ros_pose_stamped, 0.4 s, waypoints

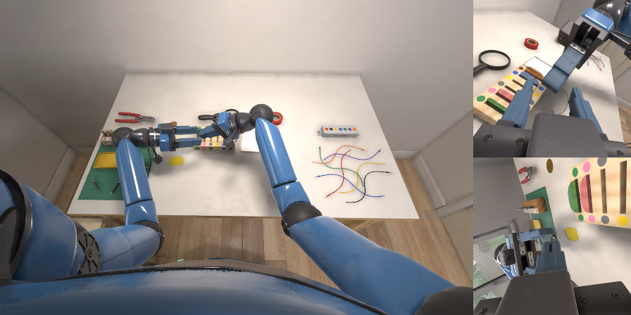R 548 200 925, -3 86 -51, 3 -51 -86, 2. L 535 225 924, 39 -88 -25, -87 -45 21, 55. Camera 98 11 1538, 52 8 -85, 16 -99 0
right_pose: {position: {x: 0.5477, y: 0.1996, z: 0.9247}, orientation: {x: -0.869, y: -0.022, z: 0.004, w: 0.494}}
right_gripper: {position: 0.0017}
left_pose: {position: {x: 0.5352, y: 0.2247, z: 0.9235}, orientation: {x: 0.707, y: -0.356, z: 0.473, w: 0.387}}
left_gripper: {position: 0.0549}

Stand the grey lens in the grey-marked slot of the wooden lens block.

right_pose: {position: {x: 0.5479, y: 0.1996, z: 0.9241}, orientation: {x: -0.870, y: -0.019, z: 0.002, w: 0.493}}
right_gripper: {position: 0.0000}
left_pose: {position: {x: 0.5347, y: 0.2252, z: 0.9238}, orientation: {x: 0.706, y: -0.356, z: 0.474, w: 0.387}}
left_gripper: {position: 0.0699}
